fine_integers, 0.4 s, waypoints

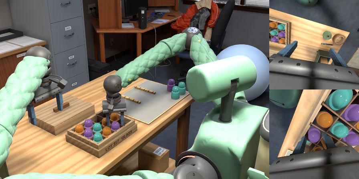R 624 -109 82, 0 -1 -100, 73 68 -1, 56. L 610 278 325, 0 0 -100, 0 100 0, 110. Base. Camera -214 875 883, 53 -73 -43, -81 -58 -2
62353,-10898,8181,-12545,-28796,119,5587,61035,27809,32531,12,-31389,-12,11000,0,0,0

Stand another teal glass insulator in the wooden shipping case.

62071,-14376,12023,-12551,-28809,84,5588,61020,27843,32535,11,-31392,-32,11000,1,-1,0
